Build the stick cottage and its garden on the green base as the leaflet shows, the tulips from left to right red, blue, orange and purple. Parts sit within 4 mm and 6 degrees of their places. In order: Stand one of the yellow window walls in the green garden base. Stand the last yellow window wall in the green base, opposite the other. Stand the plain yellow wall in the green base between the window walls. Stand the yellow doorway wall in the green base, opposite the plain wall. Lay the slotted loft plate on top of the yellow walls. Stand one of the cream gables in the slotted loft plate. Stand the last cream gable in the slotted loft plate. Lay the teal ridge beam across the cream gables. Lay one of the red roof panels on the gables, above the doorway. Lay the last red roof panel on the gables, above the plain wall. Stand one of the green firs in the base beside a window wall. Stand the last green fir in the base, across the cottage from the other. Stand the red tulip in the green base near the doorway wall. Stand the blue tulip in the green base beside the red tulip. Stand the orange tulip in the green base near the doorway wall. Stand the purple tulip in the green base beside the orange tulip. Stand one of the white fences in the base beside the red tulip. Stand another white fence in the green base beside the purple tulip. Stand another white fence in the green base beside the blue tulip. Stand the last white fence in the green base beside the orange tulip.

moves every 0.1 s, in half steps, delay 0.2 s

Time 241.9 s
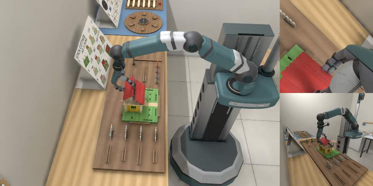C550 R491766483562579496422562505052t514511625i521576625m504579625e568686482

hold
R499502502500500500500
R497512505
R493520507500502500500
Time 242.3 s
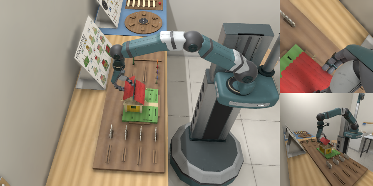C550 R491766483562579496422562505052t514511625i521576625m504579625e568686483

R493520507
hold
hold
hold
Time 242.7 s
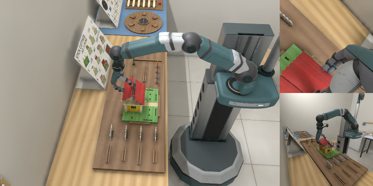C550 R490769485562579496422562506052t514511625i521576625m504579625e566689483

hold
R500508500
R500514500
R503518499
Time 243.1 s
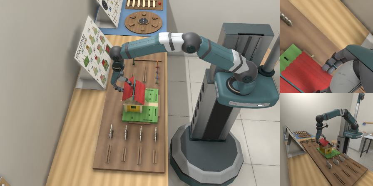C550 R489769485562579496422562506052t514511625i521576625m504579625e566689483

R502516501
R500510500
R500504500
hold
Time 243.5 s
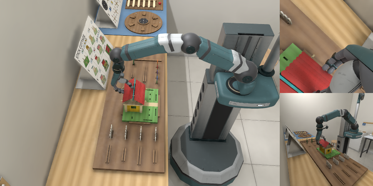C550 R490773485562579496422562506052t514511625i521576625m504579625e566690483

hold
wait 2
R498504499
R498508499
R498510499
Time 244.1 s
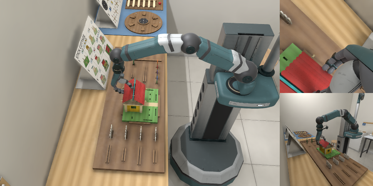C550 R490773485562579496422562506052t514511625i521576625m504579625e566690483

R500508500
hold
R501504498
hold
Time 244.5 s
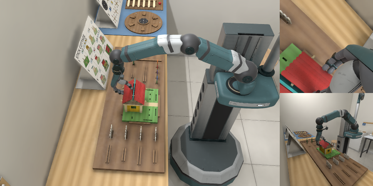C550 R489775485562579496422562506052t514511625i521576625m504579625e565691483

R500502500
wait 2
Rm500496499
Rt502511499i500495499m500498499
Rt501504500i500503500m500503500
Rt501499500i500508500m500505500
Rt501498500i500509500m500506500
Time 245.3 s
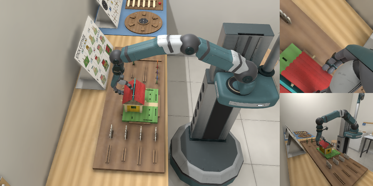C550 R489775485562579496422562506052t514511624i521576625m504579625e565691483

Rm500503500
Rt501498500i500502500
hold
R500496500
R487484501
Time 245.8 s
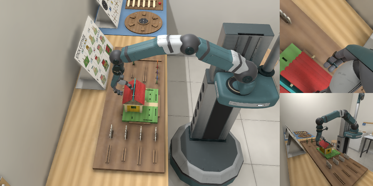C550 R489775485562579496422562506061t515509624i521585625m504585625e565691483

R477470501
R482476502
R493490500
hold
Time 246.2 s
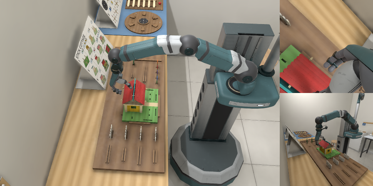C550 R488773485562579496422562506062t515508625i521585625m504585625e564693483

hold
hold
hold
R500490500t500512500i500488500m500488500
R500482500
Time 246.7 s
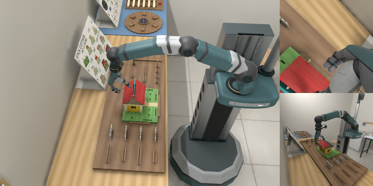C550 R486771485562579496422562506062t515508625i521585625m504585625e564694483

R500484500t500511500i500488500m500488500
Rt500510500i500488500m500488500
R500500500t500510500i500489500m500490500
Rt500510500i500494500m500495500
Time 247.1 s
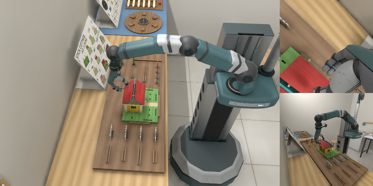C550 R486768485562579496422562506039t516519625i521573625m504573625e564693483

Rt500504500i500497500m500497500
Ri500498500m500499500
Rt500505498i500495498m500497499 B492500500
Rt499502500i501500500m500499500 B479500500
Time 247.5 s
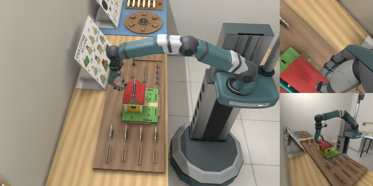C550 R486768485562579496422562506018t516530625i521563626m504563625e564693483

Ri500501500 B464500499
Ri500502501 B452500498
B443500497
B439500497
